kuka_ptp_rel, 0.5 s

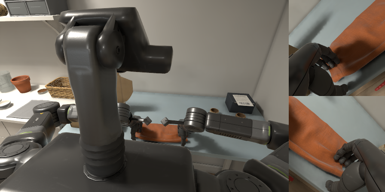R joints 90 53 -89 131 46 -77 76, 449 -151 21, -1 0 -100, 99 13 0, 48, tips 15 15 125, 21 78 126, 4 78 125, -12 79 121, -28 81 109. L joints 83 34 -83 126 42 -91 82, 446 64 19, 0 1 -100, -99 11 0, 48, tips 15 -15 125, 21 -78 125, 4 -78 126, -13 -79 121, -27 -81 109. Torso joints 190. Base. Camera -105 -104 567, 84 19 -50, 19 -98 -4

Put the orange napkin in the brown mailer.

R: PTP_REL {A1 0.56, A2 0.09, A3 0.50, A4 0.22, A5 0.92, A6 -0.45, A7 -0.24}
R: GRIP(48.4)
L: PTP_REL {A1 0.93, A2 -0.23, A3 1.05, A4 0.20, A5 1.51, A6 -0.96, A7 -0.25}
L: GRIP(47.9)
